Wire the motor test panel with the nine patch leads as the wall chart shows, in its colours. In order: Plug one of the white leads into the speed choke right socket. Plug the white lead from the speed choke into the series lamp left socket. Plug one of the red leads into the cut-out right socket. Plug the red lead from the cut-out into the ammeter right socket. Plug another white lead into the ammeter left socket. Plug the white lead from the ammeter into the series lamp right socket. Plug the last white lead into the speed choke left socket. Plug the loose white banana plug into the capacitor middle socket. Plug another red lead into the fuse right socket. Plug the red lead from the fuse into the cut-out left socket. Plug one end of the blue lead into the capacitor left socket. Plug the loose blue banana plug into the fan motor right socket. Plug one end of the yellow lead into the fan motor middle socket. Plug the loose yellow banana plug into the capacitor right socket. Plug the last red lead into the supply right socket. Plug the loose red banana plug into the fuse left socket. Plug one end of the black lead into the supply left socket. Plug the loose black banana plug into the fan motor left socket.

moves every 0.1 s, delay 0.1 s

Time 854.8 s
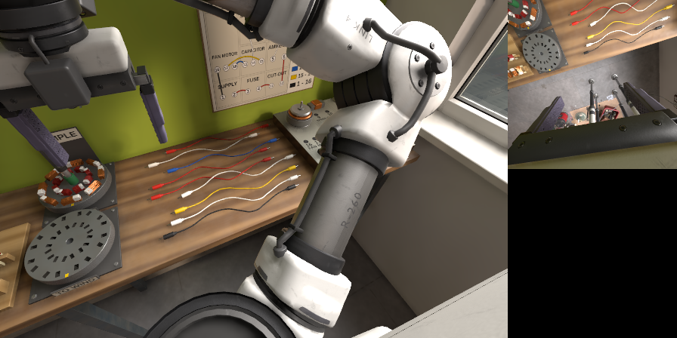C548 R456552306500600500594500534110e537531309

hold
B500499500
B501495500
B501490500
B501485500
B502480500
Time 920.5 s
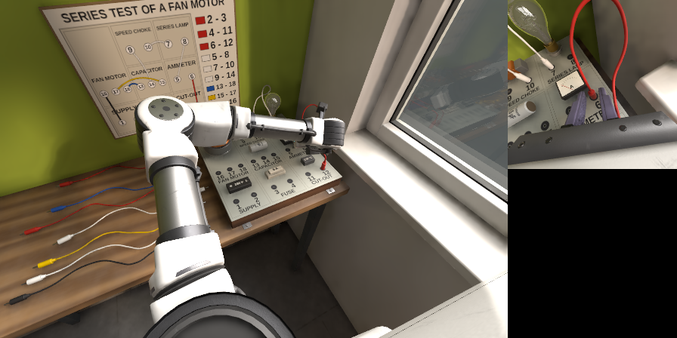C548 R543629396495571570600500507024e462562329

R501483485
R502470482e497480494
R501459481498497500500e499472492
R500450480491487499500
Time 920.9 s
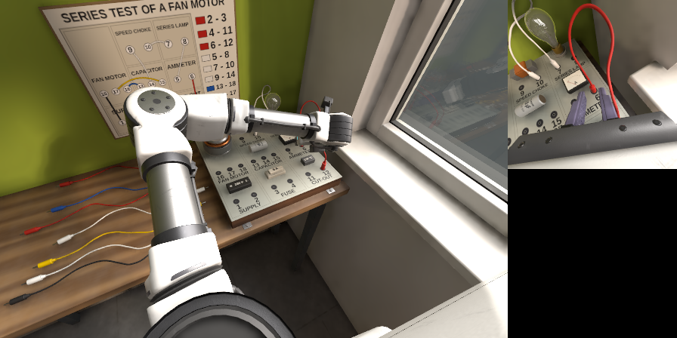C548 R544619390495571570600500508024e461558327

R498448477484478497500e514489502
R490451473481474494500
R477460471480472492500e499489496
R462474472481471491500e483488489
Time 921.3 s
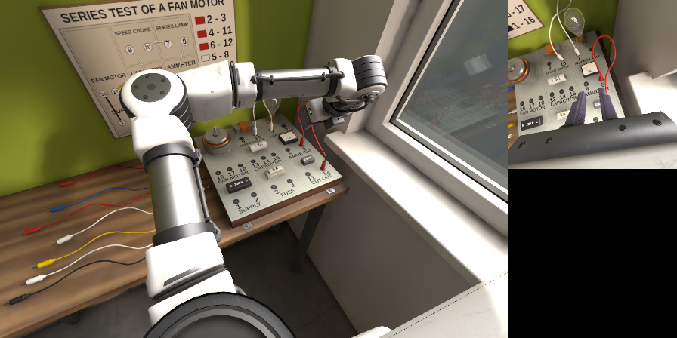C548 R540598379481585548592499538024e464551326

R453490474482472489500e467499485
R447506478483472487500e457513483
R445517482485471485500e452522480
R445522484486471484500e448522473
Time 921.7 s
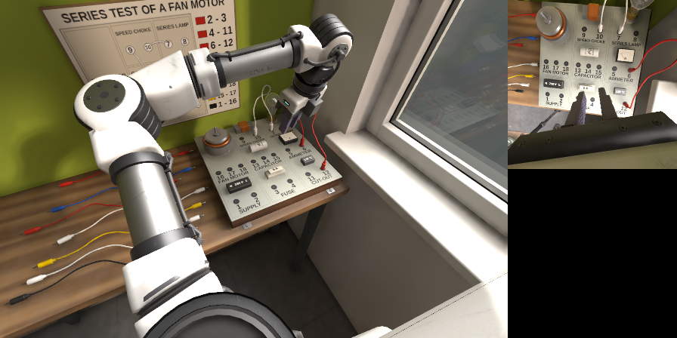C548 R520595369483597517569499572024e452550321

R446522484488472483500e448521466
R447522484490472482500
R448522485493473481500
R448521485495473481500
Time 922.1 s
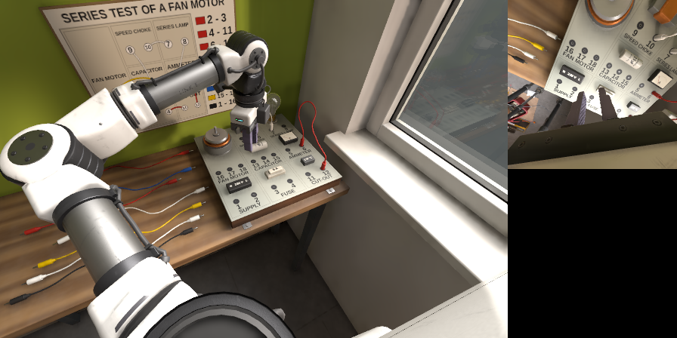C548 R497604363507600498533500594024e430560307

R449521485496473481500e458537442
R450521485498474481500e464538438
R450522485501474481500e472544434
R450523485503474481500e480547431
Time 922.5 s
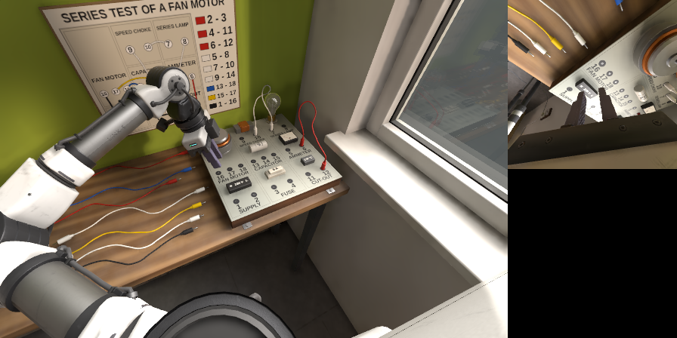C548 R475613357536593502494500600024e411577283

R452523486504474482500e489546432
R458523488505478485500e497542440
R467523491505483488500e503535454
R481521495503491494500
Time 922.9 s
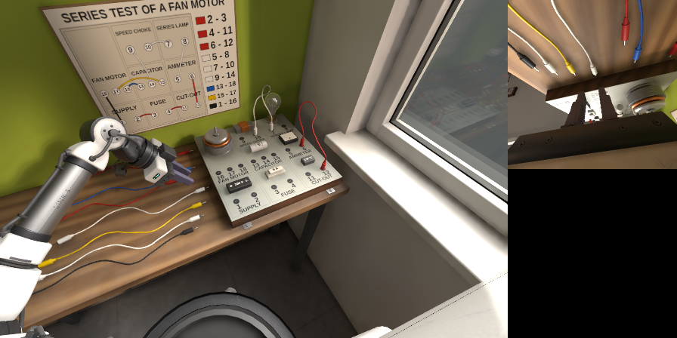C548 R456623352554581524459500591024e406597254

R491517498
R497509499
R499503499499500500500
hold
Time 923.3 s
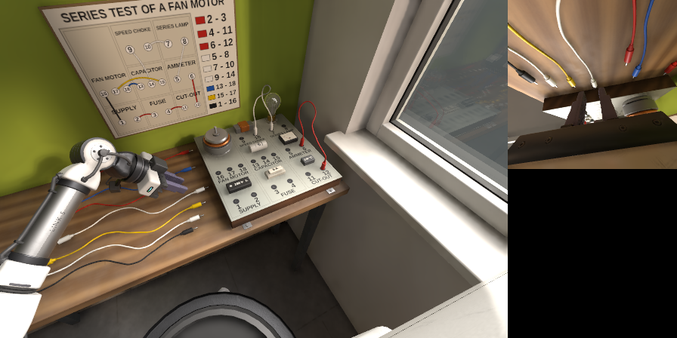C548 R452629351555579528455500589024e407604247

hold
hold
R501500501
R506503505502500497500
R513507509504500494500
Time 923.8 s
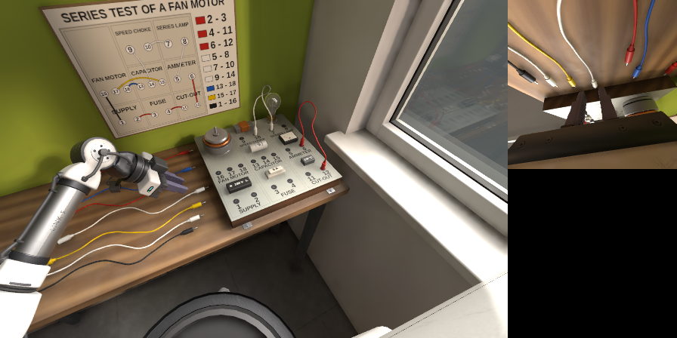C548 R452629351555579528455501589024e407604247

R519513512506500490500
R521517513506500488500
R515519510505500490500
R508518505504500494500
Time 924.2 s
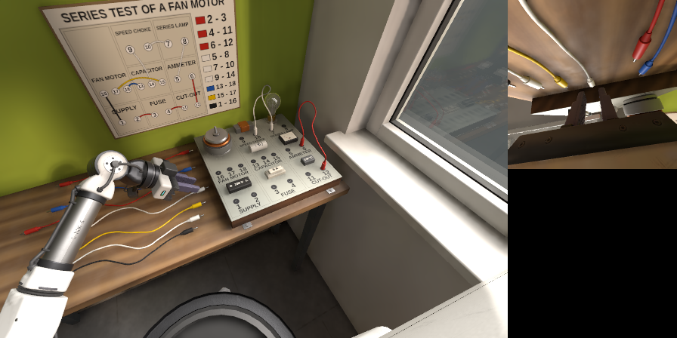C548 R460635356566567533455501589024e411614248

R502515502
R500512501
R500507500
hold
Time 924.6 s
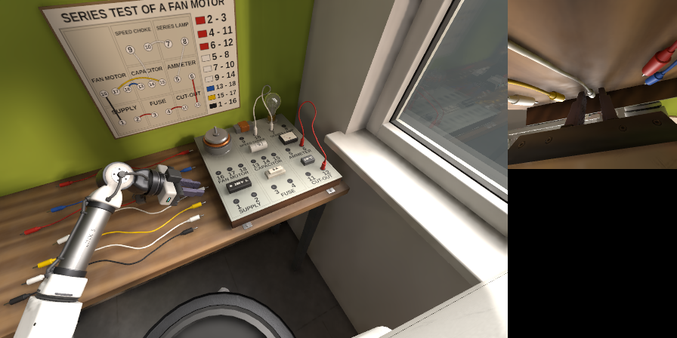C548 R461640357569564535455500589024e414621247

hold
R500503500499500500476
hold
hold
hold
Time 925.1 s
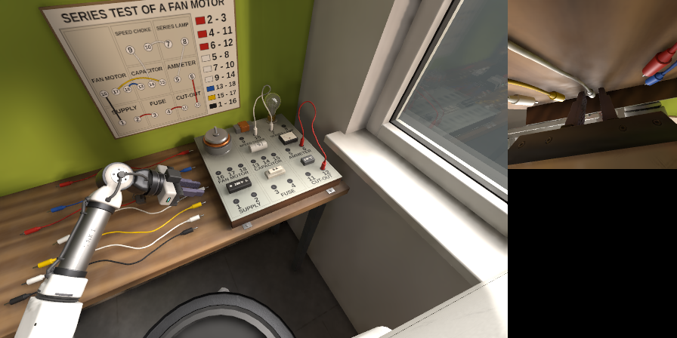C548 R461640357569563535455500589024e414621247

hold
hold
hold
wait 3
R501492500499501501500e495490501
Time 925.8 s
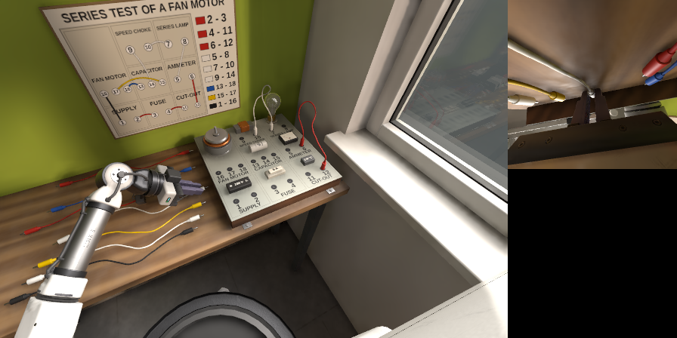C548 R461640357569563535455500589011e414621247

R502481500499503503500
R507469502497509509500
R514464505494516515500
R525464510493522520500
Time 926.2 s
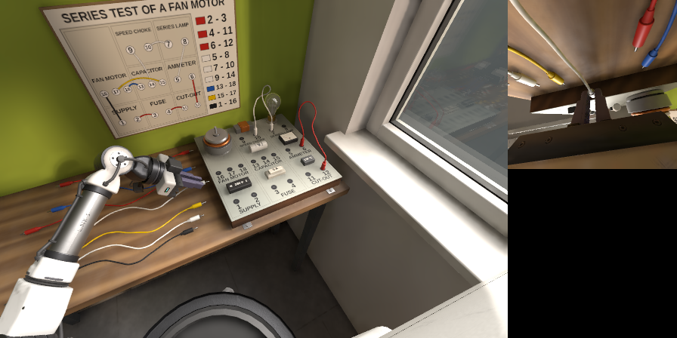C548 R463631357566571526463499593011e411614252

R534467513494524523500e500438568
R541473515497525524500e512438571
R545478516499525524500
R546483517501525524500
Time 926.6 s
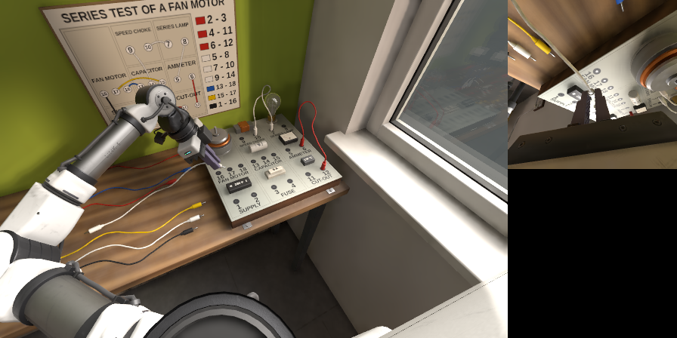C548 R478618363542591501499499600011e411588280

R547485517504525525500
R548486518506525524500e545459554
R548486518508525523500e549461547
R547487518511524522500e550466539
